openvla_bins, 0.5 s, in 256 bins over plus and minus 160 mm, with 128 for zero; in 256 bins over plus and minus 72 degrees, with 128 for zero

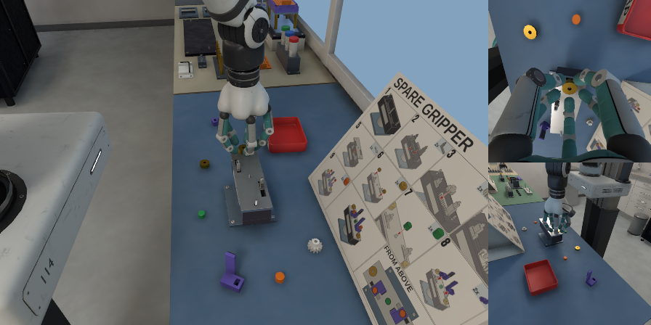R -1 -41 735, 0 77 64, 80 38 -47, 31, tips 0 -24 146, 22 -7 147, 14 19 147, -14 18 146, -22 -7 146. Camera 548, 0 -77 -64

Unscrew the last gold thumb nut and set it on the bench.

128 128 128 128 206 193 50 128 128 128 128 128 128 128 128 128 128 128 128 128 128 128
